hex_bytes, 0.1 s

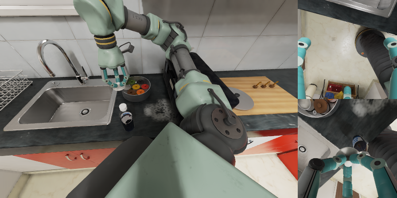R -129 269 334, 0 100 0, 28 0 -96, 10, tips 0 -11 146, 11 7 146, -13 8 146. L -496 108 110, 0 100 0, 67 0 74, 142, tips 0 82 147, 71 -41 147, -71 -41 147. Base. Head -48 48. Camera 544, 0 75 67, 100 0 0

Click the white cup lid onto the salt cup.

8107848978017FF7C7FFF8008008008008008007F380180D800800800800800800000800800800800800800800800800800800800800800
